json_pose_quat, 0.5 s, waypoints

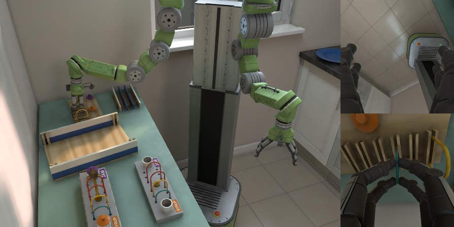R 269 -674 76, 9 -11 -99, 78 63 0, 0, tips 18 -8 147, 18 8 146, -18 8 147, -18 -8 146. L 371 377 127, 0 0 -100, 0 -100 0, 126, tips 18 74 147, 18 -74 147, -18 -74 147, -18 74 147. Base. Camera 1428 335 974, -78 -31 -55, -36 93 -1
{"right": {"position": [0.269, -0.674, 0.076], "rotation": [0.063, 0.431, 0.900, -0.032], "gripper": 0.000, "thumb": [0.018, -0.008, 0.147], "index": [0.018, 0.008, 0.146], "middle": [-0.018, 0.008, 0.147], "ring": [-0.018, -0.008, 0.146]}, "left": {"position": [0.371, 0.377, 0.127], "rotation": [0.001, -1.000, 0.000, 0.001], "gripper": 0.126, "thumb": [0.018, 0.074, 0.147], "index": [0.018, -0.074, 0.147], "middle": [-0.018, -0.074, 0.147], "ring": [-0.018, 0.074, 0.147]}, "base": [0.000, 0.000, 0.000]}

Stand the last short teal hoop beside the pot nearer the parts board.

{"right": {"position": [0.268, -0.673, 0.101], "thumb": [0.018, -0.002, 0.143], "index": [0.018, -0.002, 0.142], "middle": [-0.018, -0.002, 0.142], "ring": [-0.018, 0.001, 0.142]}, "left": {"rotation": [0.000, -1.000, 0.000, 0.000]}}
